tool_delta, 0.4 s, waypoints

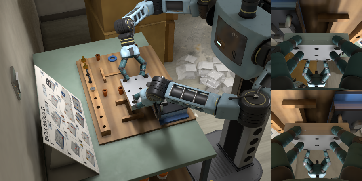R -37 889 1055, 18 81 -56, 95 0 30, 55, tips 19 -36 131, 19 35 131, -19 36 131, -19 -36 131. L 13 891 895, -18 81 56, -95 0 -30, 56, tips 19 36 131, 19 -36 131, -19 -36 131, -19 36 131. Base. Camera 1037, -2 68 73, 100 4 0

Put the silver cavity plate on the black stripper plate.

R474580501500496500504t498499500i500503501 L490421487501497501498t498500500i500501501m500500500r500500500 B500500500
